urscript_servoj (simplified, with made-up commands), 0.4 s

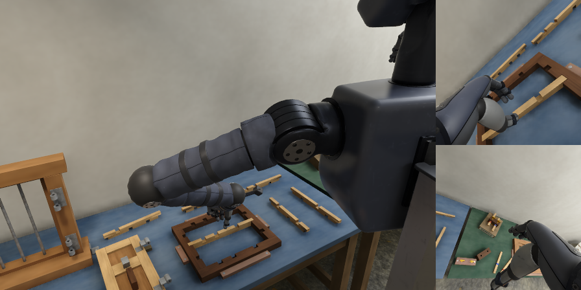R joints 120 68 -77 112 -90 97 -136, 460 -311 1485, 0 0 -100, 100 0 0, 96, tips 15 -12 123, 21 106 124, 4 106 125, -13 107 122, -28 104 102. L joints 21 68 -71 118 -2 -60 96, 396 328 960, 5 4 -100, -96 -28 -5, 30, tips 15 -25 125, 23 -69 126, 6 -70 126, -10 -41 66, -22 -40 59. Torso joints 931. Base. Camera -445 432 1653, 90 -10 -41, -13 -99 -4
right: servoj([2.0988, 1.1861, -1.3430, 1.9498, -1.5677, 1.6973, -2.3821])
right: rq_move(0)
right: set_thumb([0.015, -0.012, 0.123])
right: set_index([0.021, 0.106, 0.124])
right: set_middle([0.004, 0.106, 0.125])
right: set_ring([-0.013, 0.107, 0.122])
right: set_little([-0.028, 0.104, 0.102])
left: servoj([0.3698, 1.1955, -1.2465, 2.0651, -0.0306, -1.0490, 1.6798])
left: rq_move(176)
left: set_thumb([0.015, -0.025, 0.125])
left: set_index([0.023, -0.069, 0.126])
left: set_middle([0.006, -0.070, 0.126])
left: set_ring([-0.010, -0.041, 0.066])
left: set_little([-0.022, -0.040, 0.059])
set_torso([0.931])
set_base([0.000, 0.000, 0.0000])

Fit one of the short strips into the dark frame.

right: servoj([2.0996, 1.1864, -1.3424, 1.9520, -1.5670, 1.6982, -2.3803])
left: servoj([0.4768, 1.1558, -1.3172, 2.0889, -0.0066, -0.9559, 1.4534])
left: rq_move(175)
left: set_ring([-0.010, -0.040, 0.066])
left: set_little([-0.022, -0.039, 0.059])
set_base([0.000, 0.000, 0.0005])
